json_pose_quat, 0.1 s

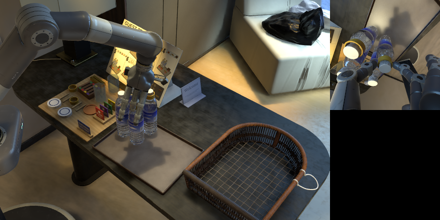R 595 161 991, -20 7 -98, -36 -93 1, 41, tips 0 -33 176, 30 111 167, 0 31 178, -30 111 168. Base. Camera 486 -960 1934, 15 74 -66, 98 -18 2
{"arm": {"position": [0.595, 0.161, 0.991], "rotation": [0.015, -0.978, 0.181, 0.103], "gripper": 0.041, "thumb": [0.000, -0.033, 0.176], "index": [0.030, 0.111, 0.167], "middle": [0.000, 0.031, 0.178], "ring": [-0.030, 0.111, 0.168]}, "base": [0.000, 0.000, 0.000]}

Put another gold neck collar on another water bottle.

{"arm": {"position": [0.595, 0.161, 0.999], "gripper": 0.049, "thumb": [0.000, -0.037, 0.176], "index": [0.030, 0.114, 0.165], "middle": [0.000, 0.035, 0.178], "ring": [-0.030, 0.114, 0.165]}}
